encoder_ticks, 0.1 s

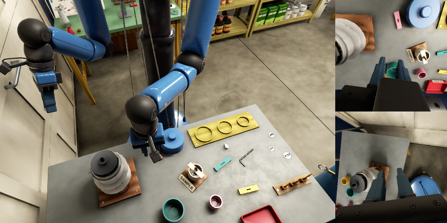R joints 14 -7 143 0 -112 -146, 404 -298 1135, 41 -11 -90, -70 -68 -24, 27. L joints -24 17 95 0 -113 -143, 492 32 1023, 0 1 -100, -22 97 1, 27. Torso joints 831. Base. Camera 779 124 1620, -60 -6 -80, -6 100 -3
2210,1973,3679,2046,779,389,27,1772,2247,3126,2042,768,421,27,831,0,0,2048

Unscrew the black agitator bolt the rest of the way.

2210,1973,3679,2047,779,388,27,1717,2315,3052,2048,779,325,27,831,0,0,2048
